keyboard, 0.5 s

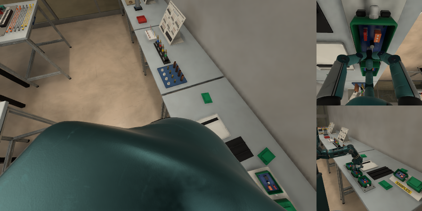R 304 800 59, -12 94 33, -98 -18 13, 12, tips 0 -16 152, 14 8 152, -9 5 149. Base. Camera 859, 0 90 43, 100 0 0

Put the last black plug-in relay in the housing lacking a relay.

> a2 f5 x12 thumb 0 1 -1 middle -1 1 1
